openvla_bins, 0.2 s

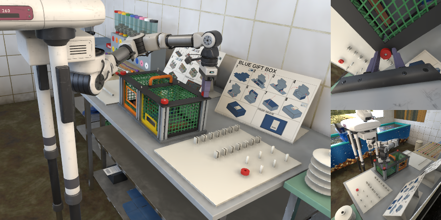R 168 -75 1213, -6 91 41, -12 -42 90, 35. Base. Camera 1405, 6 -91 -41

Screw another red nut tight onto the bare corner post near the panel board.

128 128 128 134 44 91 81 128 128 128
